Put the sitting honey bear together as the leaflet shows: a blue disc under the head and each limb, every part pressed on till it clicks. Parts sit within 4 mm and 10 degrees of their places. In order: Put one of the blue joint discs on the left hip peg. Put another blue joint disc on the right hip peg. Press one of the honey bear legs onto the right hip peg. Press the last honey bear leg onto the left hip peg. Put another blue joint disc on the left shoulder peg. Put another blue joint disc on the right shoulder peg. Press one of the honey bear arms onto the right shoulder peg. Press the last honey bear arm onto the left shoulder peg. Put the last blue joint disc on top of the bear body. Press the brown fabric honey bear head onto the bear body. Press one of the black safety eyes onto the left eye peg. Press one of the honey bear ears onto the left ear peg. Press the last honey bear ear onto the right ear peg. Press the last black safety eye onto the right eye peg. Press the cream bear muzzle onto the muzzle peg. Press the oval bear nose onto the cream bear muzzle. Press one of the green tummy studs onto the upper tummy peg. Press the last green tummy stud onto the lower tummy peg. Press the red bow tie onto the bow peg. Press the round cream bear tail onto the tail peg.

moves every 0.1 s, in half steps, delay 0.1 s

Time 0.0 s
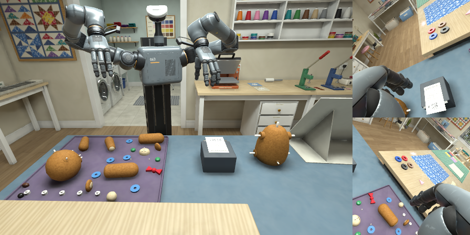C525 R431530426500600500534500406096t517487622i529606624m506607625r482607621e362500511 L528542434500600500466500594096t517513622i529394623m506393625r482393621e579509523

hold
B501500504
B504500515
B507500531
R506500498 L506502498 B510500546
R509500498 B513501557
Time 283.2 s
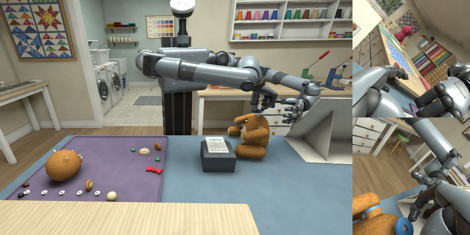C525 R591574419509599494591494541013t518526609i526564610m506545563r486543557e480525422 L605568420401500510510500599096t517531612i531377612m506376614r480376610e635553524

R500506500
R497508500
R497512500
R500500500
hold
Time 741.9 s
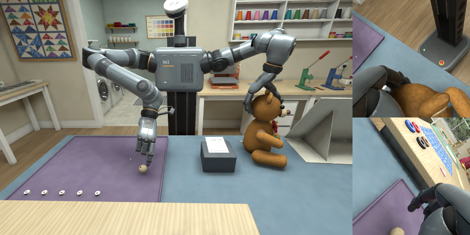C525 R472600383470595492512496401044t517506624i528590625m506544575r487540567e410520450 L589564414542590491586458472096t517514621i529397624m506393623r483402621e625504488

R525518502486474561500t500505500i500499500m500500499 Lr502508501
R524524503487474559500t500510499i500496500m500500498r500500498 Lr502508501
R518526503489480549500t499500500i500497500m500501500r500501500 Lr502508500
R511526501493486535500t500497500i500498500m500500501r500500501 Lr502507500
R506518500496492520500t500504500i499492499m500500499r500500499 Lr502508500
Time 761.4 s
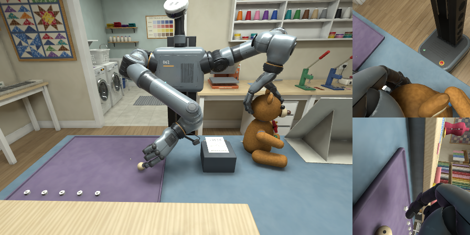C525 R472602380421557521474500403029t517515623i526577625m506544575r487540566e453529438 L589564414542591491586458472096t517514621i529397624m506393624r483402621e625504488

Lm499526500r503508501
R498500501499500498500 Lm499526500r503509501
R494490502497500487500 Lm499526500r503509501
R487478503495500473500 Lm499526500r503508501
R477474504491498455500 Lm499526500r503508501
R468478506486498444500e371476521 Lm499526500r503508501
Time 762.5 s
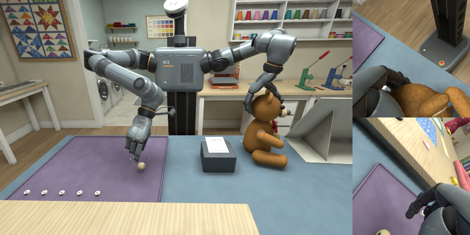C525 R463598382481598506477501403029t517515623i526577625m506544575r487540566e411522450 L589564414541591491586458472096t517514621i529397624m506393624r483402621e625504488

R461510510486498434500 Lm499526500r503509501
R458516509486498434500 Lm499526500r503509501
R461518510487498435500 Lm499526500r503508501
R465520509488498439500 Lm499526500r503508501
R471522506489498447500 Lm499526500r503508501
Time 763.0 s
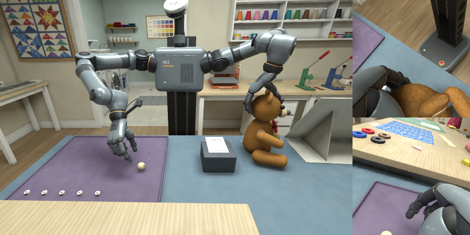C525 R455600384540591493479501402029t517515623i526577625m506544575r487540566e387527474 L589564414542591491586458472096t517514621i529397624m506393624r483402621e625504488

R478526505490498454500 Lm499526500r503508501
R483528501490500461500e485574544 Lm499526500r503508500
R483526499492502472500 Lm499526500r503508500
R487518500496502485500 Lm499526500r503508500
Lm499526500r503508501
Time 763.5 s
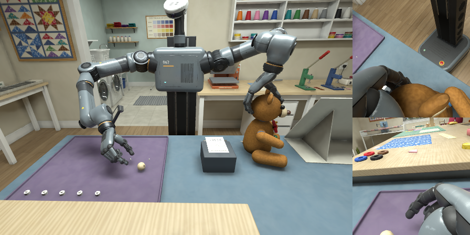C525 R451606384568572486480501402029t517515623i526577625m506544575r487540566e382541486 L589564414542591491586458472096t517514621i529397624m506393624r483402621e625504488

R500502500 Lm499526500r503509501
Lm499526500r503509501
Lm499526500r503508501
Lm499526500r503508501
R501502502 Lm499526500r503508501
R517510499 Lm499526500r503508501
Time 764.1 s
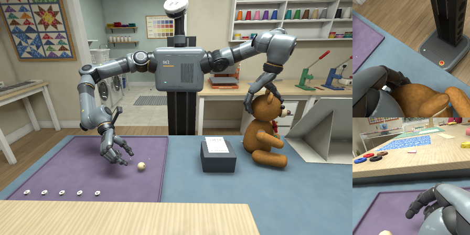C525 R451606384569571486480500402029t517515623i526577625m506544575r487540566e382544488 L589564414542591491586458472096t517514621i529397624m506393624r483402621e625504488

R536522496 Lm499526500r503508501
R545530494500502500500 Lm499526500r503508500
R543532492 Lm499526500r503508500
R533526496e521470451 Lm499526500r503508500
R519520497e517472462 Lm499526500r503508501
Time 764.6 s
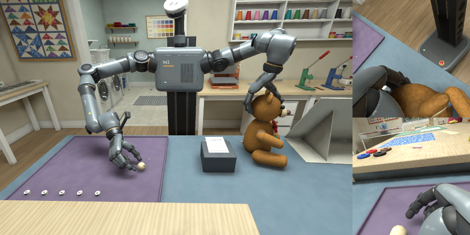C525 R459611383569570485479500402029t517515623i526577625m506544575r487540566e386541479 L589564414542591491586458472096t517514621i529397624m506393624r483402621e625504488

R507510499e512480474 Lm499526500r503509501
R500502500e504492492 Lm499526500r503509501
Lm499526500r503508501
Rt499500500 Lm499526500r503508501
Rt499501500i500498500 Lm499526500r503508501
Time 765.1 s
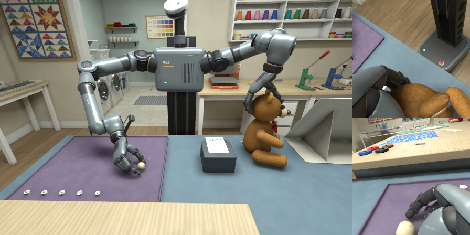C525 R463615382569571485479500402029t518515623i526577625m506544575r487540566e388537473 L589564414542591491586458472096t517514621i529397624m506393624r483402621e625504488

Rt499505500i500495500 Lm499526500r503508501
Lm499526500r503508501
Ri500495500 Lm499526500r503508500
Rt499504500i500495500 Lm499526500r503508500
Rt499504500i500495500 Lm499526500r503508500
Rt499504500i500495500 Lm499526500r503508501
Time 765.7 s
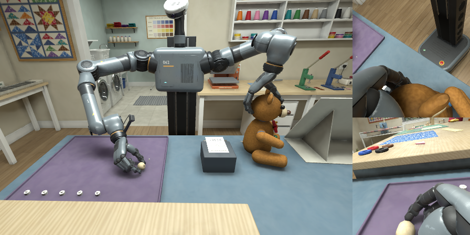C525 R463615382569571485479500402022t518519624i526571625m506544575r487540566e388537473 L589564414541591491586458472096t517514621i529397624m506393624r483402621e625504488

Rt499505500i500495500 Lm499526500r503509501
Rt499505500i500495500 Lm499526500r503509501
Rt499502500i500499500 Lm499526500r503508501
Rt499506499i500495499 Lm499526500r503508501
Rt499512497i499489496m500500497r500500497 Lm499526500r503508501
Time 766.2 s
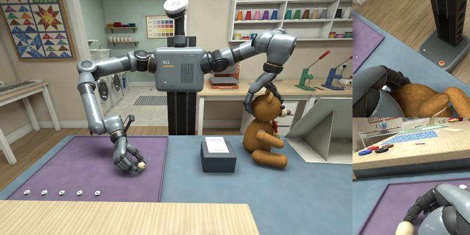C525 R463615382569571485479500402016t518522624i525566625m506544575r487540566e388537473 L589564414542591491586458472096t517514621i529397624m506393624r483402621e625504488

Rt500517496i499484495 Lm499526500r503508501
Ri499485495m500500497r500500497 Lm499526500r503508501
Rt501517496i499485495m500500497r500500497 Lm499526500r503508500
Rm500500497r500500497 Lm499526500r503508500
Rm500500497r500500497 Lm499526500r503508500
Lm499526500r503509501
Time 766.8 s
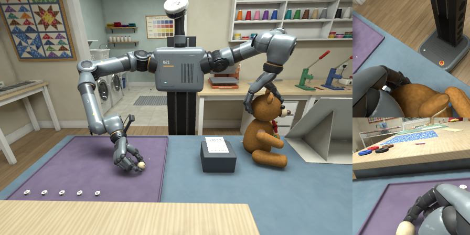C525 R463615382569571485479500402014t517523624i525564625m506544570r487540562e388537473 L589564414541591491586458472096t517514621i529397624m506393624r483402621e625504488

Rm500500497r500501497 Lm499526500r503509501
Li497538501m499526500r503509501
Lm499526500r503508501
Rm500500497r500501499 Lm499526500r503508501
Lm499526500r503508501
Lm499526500r503508501
Rm500501499r500501499 Lm499526500r503508501
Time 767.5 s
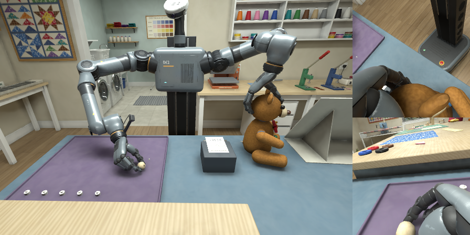C525 R463615382569571485479500402014t517523624i525564625m506545563r487542557e388537473 L589564414541591491586458472096t517514621i529397624m506393624r483402621e625504488

Lm499526500r503508501
Lm499526500r503508500
Lm499526500r503508500
Re505486490 Lm499526500r503508500
Re507480486 Lm499526500r503509501
Lm499526500r503509501
Rt502515497i499486496e505490493 Lm499526500r503509501
Rt502516496i499485495e504486492 Lm499526500r503508501
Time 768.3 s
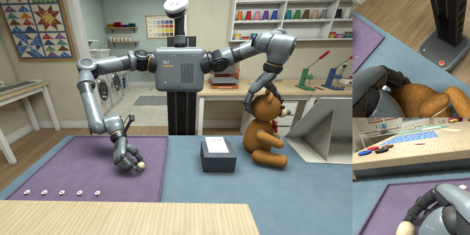C525 R463615382569571485479500402014t517524624i525564625m506545563r486543557e389535472 L589564414542591491586458472096t517514621i529397623m506393624r483402621e625504488

R493486501500500506500e504468492 Lm499526500r503508501e501500502
R484468500500500513500e502446493 Lm499526500r503508501e501500502
R487466498504500523500t503516496e497464503 Lm499526500r503508501e502500499
R496478501506500532500t504514497i499486495e500484500 Lm499526500r503508501
R488482489505506543500t504516496i499484494 Lm499526500r503508501
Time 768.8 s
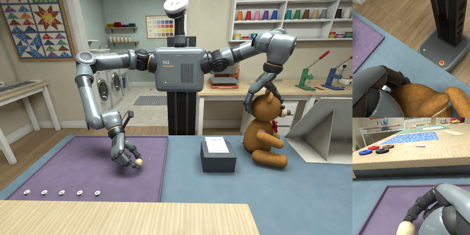C525 R462611384565575489482501402014t516524623i525564625m506545563r486543557e389527471 L589564414542591491586458472096t517514621i529397623m506393624r483402621e625504488

R494482490504506541500 Lm499526500r503508500
R504490499507500539500i499484495 Lm499526500r503508500
R506490498508500538500 Lm499526500r503508500
R507492499507500536500 Lm499526500r503509501
R508494501507500536500 Lm499526500r503509501
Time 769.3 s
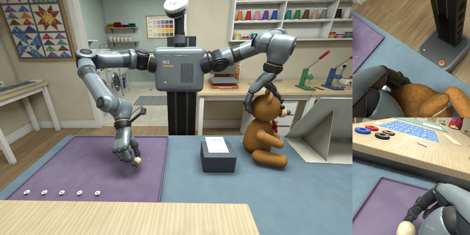C525 R460608382534594493479500402014t517524623i525564625m506545563r486543557e393523466 L589564414542591491586458472096t517514621i529397623m506393624r483402621e625504488

R507496499507500536500 Lm499526500r503509501
R506496498507500536500 Lm499526500r503508501
R507496499507500536500 Lm499526500r503508501
R507498499507502536500 Lm499526500r503508501
R507500499507502536500 Lm499526500r503508501
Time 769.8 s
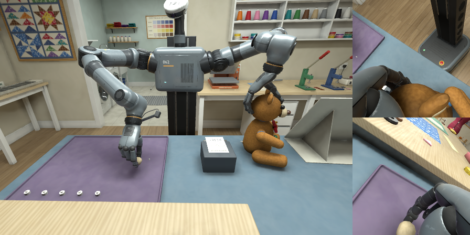C525 R461607382500600500480500402014t517524623i525564625m506545563r486543557e402520457 L589564414542591491586458472096t517514621i529397623m506393624r483402621e625504488

R507500499507500536500t503514497i499486495 Lm499526500r503508501
R507500499507500536500t503516496i498484494 Lm499526500r503508501
R506502500507500536500t503514497i499485495 Lm499526500r503508500
R507502499507500536500t503516496i499484494 Lm499526500r503508500
R506504500507500536500t503512497i499488496 Lm499526500r503508500
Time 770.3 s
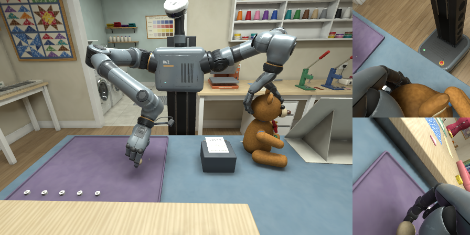C525 R461607382467594507479500402014t517524623i525564625m506545563r486543557e416519447 L589564414542591491586458472096t517514621i529397623m506393624r483402621e625504488

R506504500507500536500t502507499i499493498 Lm499526500r503509501
R506506500507500536500 Lm499526500r503509501
R506506498507500536500m500500501 Lm499526500r503509501
R504508499507500536500 Lm499526500r503508501
R506508500506500535500 Lm499526500r503508501
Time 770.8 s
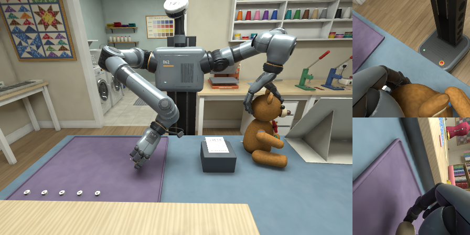C525 R462608382437577514479500402015t518523624i525564625m506545563r486543557e434521440 L589564414542591491586458472096t517514621i529397623m506393624r483402621e625504488

R504512502504500533500 Lm499526500r503508501
R503514500504500523500 Lm499526500r503508501
R503516500503500513500 Lm499526500r503508501
R500516500501500507500 Lm499526500r503508501
R498516501 Lm499526500r503508500
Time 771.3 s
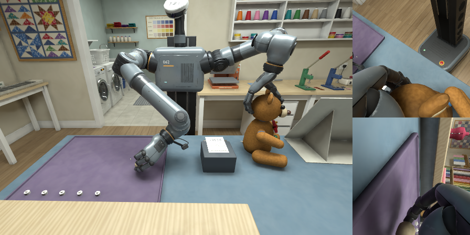C525 R462611382420558517479500402015t518523624i525564625m506545564r486543557e447527438 L589564414541591491586458472096t517514621i529397623m506393624r483402621e625504488

R498512501 Lm499526500r503508500
Lm499526500r503508500
Lm499526500r503509501
Lm499526500r503509501
Rt502507499i499494499r500500501 Lm499526500r503509501
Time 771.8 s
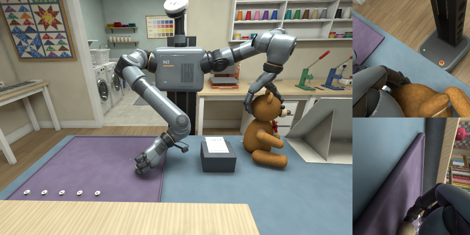C525 R462613382420557517479500402015t518523624i525564625m506545564r486543557e448529438 L589564414542591491586458472096t517514621i529397623m506393624r483402621e625504488

Rt501503500i500498500r500500501 Lm499526500r503508501
Rt500499500i500501500r500500499 Lm499526500r503508501
Rr500500499 Lm499526500r503508501
Rt500498500i500501500 Lm499526500r503508501
Rt500498500i500502500 Lm499526500r503508501
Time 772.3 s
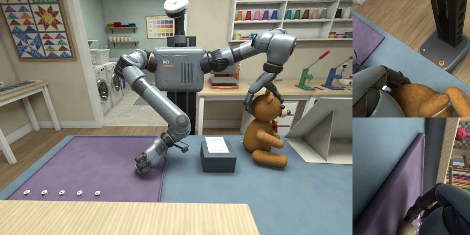C525 R462613382420557517479500402018t518521624i525566625m506545564r486543556e448529438 L589564414542591491586458472096t517514621i529397623m506393624r483402621e625504488

Rt500495500i500505500r500500501 Lm499526500r503508501
Rt500492500i501511500m500499505r500499505 Lm499526500r503508500
Rt500495500m500500506r500497506 Lm499526500r503508500
Rm500500506r500498507 Lm499526500r503508500
Rt499500500m500500506r500499505 Lm499526500r503509501
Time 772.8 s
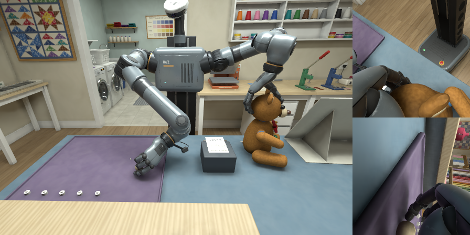C525 R462614382420557517479500402029t517514624i526575625m506544568r487541560e448529438 L589564414542591491586458472096t517514621i529397623m506393624r483402621e625504488

Rr500500504 Lm499526500r503509501
Ri500501500m500499503 Lm499526500r503509501
Rt500501500m500500502 Lm499526500r503508501
Rm500500501 Lm499526500r503508501
Lm499526500r503508501
Lm499526500r503508501
Lm499526500r503508501
Lm499526500r503508501
R510490499 Lm499526500r503508500
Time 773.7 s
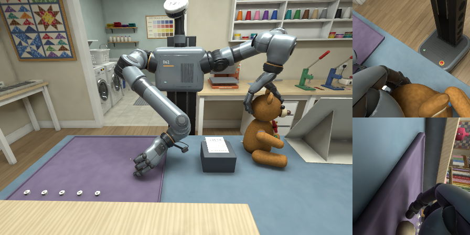C525 R462613382420557517479500402029t517515624i526577625m506544575r487540566e448529438 L589564414542591491586458472096t517514621i529397623m506393624r483402621e625504488

R523480496 Lm499526500r503508500
R527470495 Lm499526500r503508500
R524464498 Lt500453500m499526500r503509501
R519460497 Lm499526500r503509501
R512462498 Lm499526500r503509501
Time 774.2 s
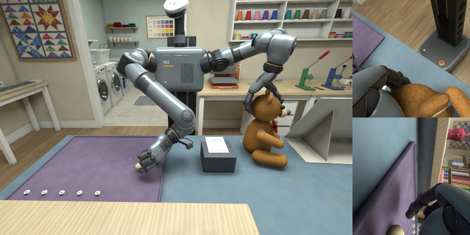C525 R468607381420557517479499402029t517515624i526578625m506544575r487540566e451527438 L589564414542591491586458472096t517513621i529397623m506393624r483402621e625504488

R506476500 Lm499526500r503509501
R501490502 Lm499527500r503509501
Lm499527500r503509501
Lt501454500m499527500r503509501
Lm498526500r503508501
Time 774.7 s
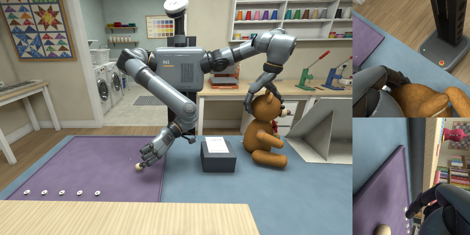C525 R469602380420557517479500402029t517515624i526578625m506544575r487540566e451523438 L589564414542591491586458472096t516513621i529397623m506393624r483402621e625504488

Lm498526500r503508501
Rt500498500i500503500m500500502 Lm498526500r503508501
Rt500491501i501512501m500503518 Lm498526500r503508501
Rt500481500i502520501m500518538 Lm498526500r503508501
Rt500476498i502520499m500551545 Lm498526500r503508501
R500500500t500481497i502516497m500555531 Lm498527500r503508501
Rm500544511 Lt502454500m498527500r503508501
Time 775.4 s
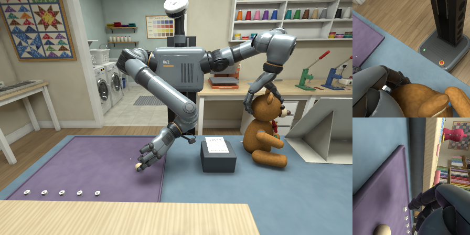C525 R469602380420557517479500402077t517494624i528599626m506575621r487540566e451524438 L589564414542590491586458472096t516513621i529397623m506393624r483402621e625504488

Rm500521500 Lm498526500r503508501
Lm498526500r503508501
Lm498526500r503508500
Rt500507502i500498501m500498500 Lm498526500r503508500
R498502501498498491500t500513502i499493501m500492500 Lm498526500r503508501
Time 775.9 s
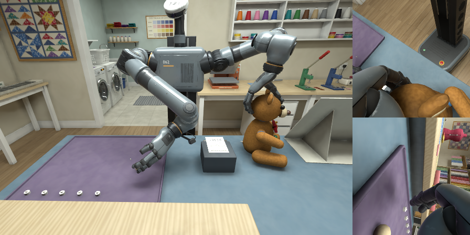C525 R469602380420557517479500402096t516487622i529606624m506607624r487540566e452524438 L589564414542591491586458472096t516513621i529397623m506393624r483402621e625504488

R500506500497496481500t500517501i499489501m500488500 Lm498526500r503509501
R498508501496496477500i499488500m500488500 Li496539501m498527500r503509501
R498508501498496479500t500510500i499489500m500488500 Lt502454500m498527500r503509501
R500504500498498486500t500507500i499488500m500488500 Lm498527500r503509501
Rt500508500i499489500m500488500 Lm498526500r503508501
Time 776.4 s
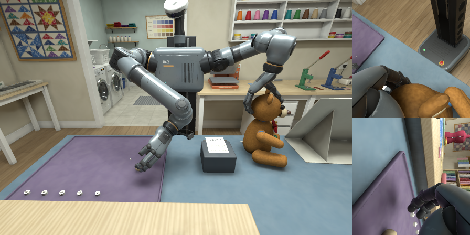C525 R470604380430570513482500402066t517507624i527589625m506590625r487540566e444522438 L589564414542591491586458472096t517513621i529397623m506393624r483402621e625504488

Rt500507500i500501500m500501500 Lm498526500r503508501
Rt500501500i500499500m500499500 Lm498526500r503508500
Ri500499500m500499500 Lm498526500r503508500
R498500501t500504500i499494500m500494500r500500499 Lm498526500r503508501
Rt501500500i500499500m500499500r500500501 Lm498526500r503509501
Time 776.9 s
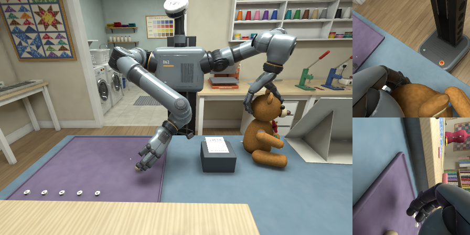C525 R470604380430571513482500402054t517512624i527583625m506583625r487540566e443521439 L589564414542591491586458472096t517513621i529397623m506393624r483402621e625504488

Rt500501500i500499500m500499500 Lm498527500r503509501
R494506502i500499500m500498500r500500501 Lm498527500r503509501
R484520506m500498500 Lm498527500r503509501
R475532508 L498498501m498527500r503509501
R471532506 Lm498527500r503508501
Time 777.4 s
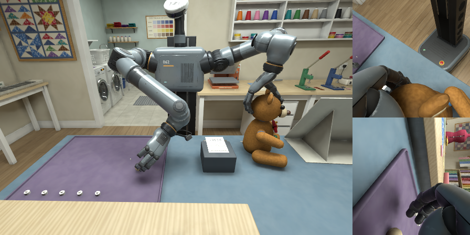C525 R468608381430571513482500402050t517514624i527580625m506580625r487540567e442522439 L589564414542591491586458472096t517513622i529397623m506393624r483402621e625504488

R473526505 Lm498526500r503508501
R480518504 Lm498526500r503508501
R487510503 Lm498527500r503508501
R494504502 Lm498527500r503508501
Lm498527500r503508501
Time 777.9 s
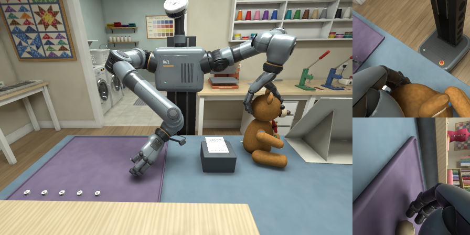C525 R462613382430571513482500402050t517514624i527580625m506580625r487540567e439525439 L589564414542590491586458472096t517513622i529397623m506393624r483401621e625504488

R500500500 Lm498526500r503508501
Lm498526500r503508501
Lm498527500r503508501
Lm498527500r503508501
Lm498527500r503508501
R500502500 Lm498527500r503508501
Lm498527500r503508501
R498502501500498500500 Lm498527500r503508501
Lm498527500r503508500
Lm498527500r503508500
Rt500504500i500495500m500495500 Lm498527500r503508501
Lm498527500r503509501
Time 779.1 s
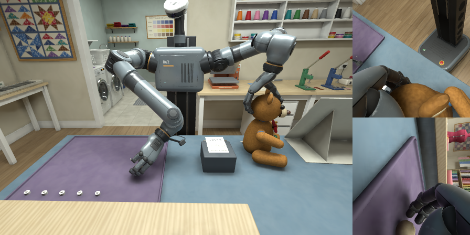C525 R462613382430571512483500401049t517514624i526579625m506580625r487540567e439525439 L589564414542590491586458472096t517513621i529397623m506393624r483402621e625504488

Rt500504500m500495500 Lm498527500r503509501
Rt500504500i499494500m500495500 Lm498527500r503508501
Rt500504500m500495500 Lm498527500r503508501
Rt500504500i499494500m500495500 Lm498527500r503508501
Rt500504500i499494500m500495500 Lm498527500r503508501
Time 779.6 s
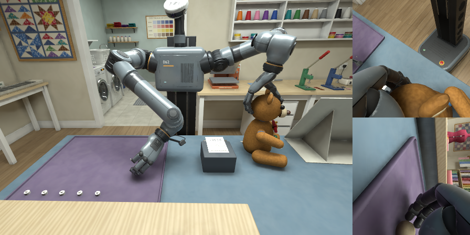C525 R462613382430571512483500401035t517520624i526573625m506571625r487540567e439525439 L589564414542590491586458472096t517513621i529397623m506393624r483401621e625504488

Rt500504500i499493500m500495500 Lm498527500r503508501
Rt500505500i499493500m500495500 Lm498527500r503508501
Rt500505500i499493499m500495500 Lm498527500r503508501
Rt500500499i500497499m500495500 Lm498527500r503508501
Rt500499500m500495500 Lm498527500r503508501
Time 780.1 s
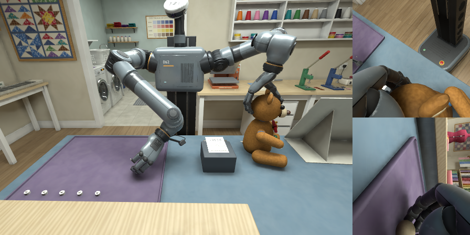C525 R462613382430571512483500401024t517524624i525567625m506564625r487540567e439525439 L589564414542591491586458472096t517513621i529397623m506393624r483401621e625504488

Rm500495500 Lm498527500r503508501
Rm500495500 Lm498527500r503508501
Ri500499500m500495500 Lm498527500r503508501
Rm500494500 Lm498527500r503508501
R500502500t501510498i500496499m500497498 Lm498527500r503508500
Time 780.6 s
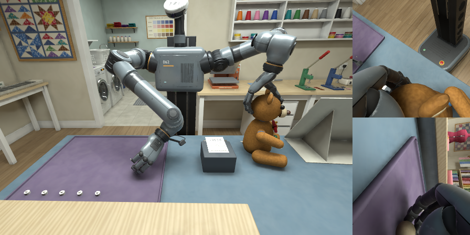C525 R462613382430571512483500401023t516522624i525566625m506557625r487540567e439525439 L589564414542591491586458472096t517513622i529397623m506393624r483401621e625504488

Rt503529491i499487496m500489494r500500497 Lm498527500r503508500
Rt505543481i498479492m500483488 Lm498527500r503508501
Rt506543477i498476490m500482488r500500497 Lm498527500r503509501
Rt504526484i499484493m500486492r500500497 Lm498527500r503509501
Rt498483508i500506503m500510508r500500503 Lm498527500r503508501
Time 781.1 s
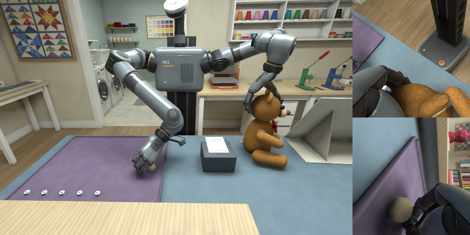C525 R462614382430571512483500401000t518550616i524556622m506541616r487540564e439525439 L589564414542590491586458472096t517513621i529397623m506393624r483402621e625504488

Rt499487508i500502503m500511509 L498494501m498527500r503508501
Rt498490507i500500502 Lm498527500r503508501
Rt498498503i500497501 Lm498527500r503508501
Rt499503501i500495500 Lm498527500r503508501
Ri499494500 Li496540501m498527500r503508501
